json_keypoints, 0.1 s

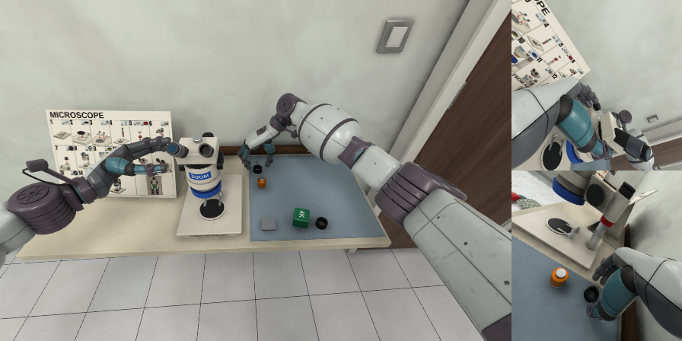R 886 -46 783, 0 0 -100, 1 100 0, 54, tips 21 21 153, 34 95 155, 9 95 154. L 682 213 997, 16 -99 0, -98 -16 13, 100, tips 21 2 153, 34 -118 155, 9 -118 155. Base. Head -3 43. Camera 232 -4 1352, 73 -4 -68, -5 -100 0
{"right": {"points": [886.6, -46.1, 903.1, 885.6, -83.2, 783.2, 886.6, -9.3, 783.1], "thumb": [21.2, 20.7, 153.1], "index": [33.9, 94.8, 155.0], "middle": [8.9, 95.1, 154.3]}, "left": {"points": [662.3, 331.6, 997.6, 623.4, 203.4, 1005.0, 740.6, 223.0, 989.5], "thumb": [21.4, 2.4, 153.4], "index": [33.7, -117.8, 154.7], "middle": [9.4, -117.9, 154.7]}, "base": [0.0, 0.0, 0.000], "head": [-0.052, 0.747]}

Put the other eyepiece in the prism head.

{"right": {"points": [886.5, -46.0, 889.1, 885.6, -83.0, 769.2, 886.6, -9.6, 769.0], "thumb": [21.2, 21.0, 153.6], "middle": [8.9, 95.6, 154.4]}, "left": {"points": [662.4, 331.6, 997.7, 623.4, 203.5, 1005.2, 740.7, 223.0, 989.6], "thumb": [21.4, 2.1, 153.4], "index": [33.6, -118.0, 154.7], "middle": [9.3, -117.8, 154.7]}, "base": [0.0, 0.1, 0.000]}
